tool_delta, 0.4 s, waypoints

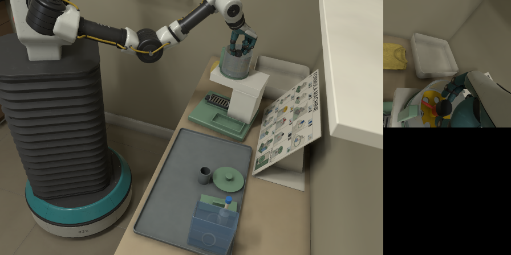R 247 573 1094, 0 100 -1, 86 1 52, 35, tips 16 22 124, 24 72 125, 6 71 125, -10 40 65, -22 39 59. Base. Camera 1633, 7 67 74, 99 -11 0

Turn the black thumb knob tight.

R500500500499501430499t499501500i500500500m500500500r500500501l500500501 B501500500
